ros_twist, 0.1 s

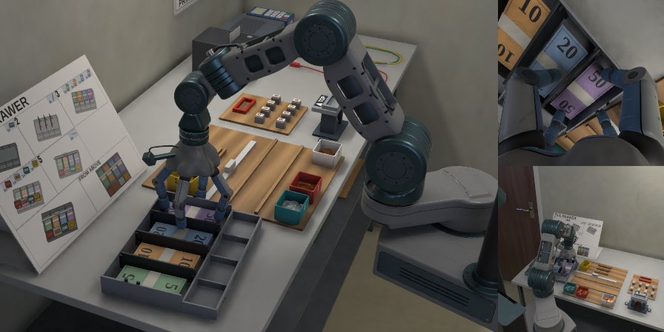R 531 287 39, -3 8 -100, 34 -93 -9, 97, tips 0 -58 157, 59 0 158, 0 58 157, -59 0 158. Camera -261 1213 909, 49 -69 -53, -80 -60 4

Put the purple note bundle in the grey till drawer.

twist: {linear: {x: 0.002, y: 0.002, z: -0.007}, angular: {x: 0.00, y: 0.00, z: 0.00}}
gripper: {position: 0.113}
thumb: {thumb_x: 0.000, thumb_y: -0.012, thumb_z: 0.000}
index: {index_x: 0.025, index_y: 0.000, index_z: 0.005}
middle: {middle_x: 0.000, middle_y: 0.010, middle_z: 0.000}
ring: {ring_x: -0.025, ring_y: 0.000, ring_z: 0.005}
